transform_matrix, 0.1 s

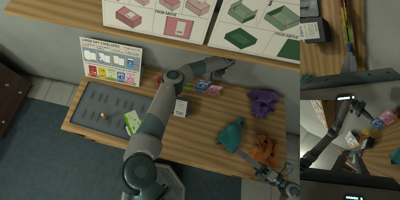R 523 28 261, -22 97 -10, 34 -2 -94, 40. L 736 435 145, -8 8 -99, 72 69 0, 0. Base. Camera 127 245 1131, 22 28 -93, 81 -59 1
right matrix: 0.914 0.342 -0.220 0.523 0.242 -0.021 0.970 0.028 0.327 -0.940 -0.102 0.261; gripper: 0.040
left matrix: -0.689 0.721 -0.077 0.736 0.716 0.693 0.077 0.435 0.109 -0.002 -0.994 0.145; gripper: 0.000
base: 0.000 0.000 0.000

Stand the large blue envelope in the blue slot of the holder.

right matrix: 0.914 0.342 -0.220 0.523 0.242 -0.022 0.970 0.029 0.327 -0.940 -0.102 0.261
left matrix: -0.690 0.720 -0.077 0.737 0.716 0.694 0.078 0.434 0.109 -0.001 -0.994 0.139
